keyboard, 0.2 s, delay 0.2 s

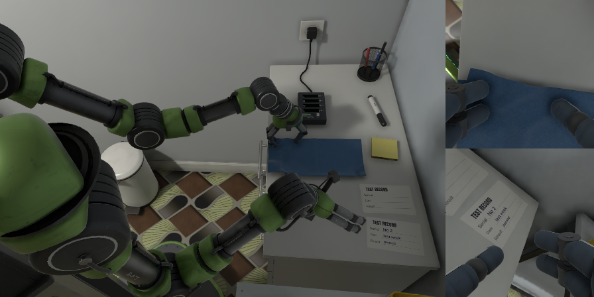R 233 792 340, 80 58 -16, 27 -58 -77, 27, tips 0 -23 145, 12 21 146, -12 21 147. L 113 904 675, -1 100 0, 100 1 -1, 53, tips 0 36 145, 12 -35 146, -12 -34 147. Camera 1480, -9 81 59, 99 11 0

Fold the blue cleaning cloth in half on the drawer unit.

R> x1 L> a2 z14 middle 0 -1 0
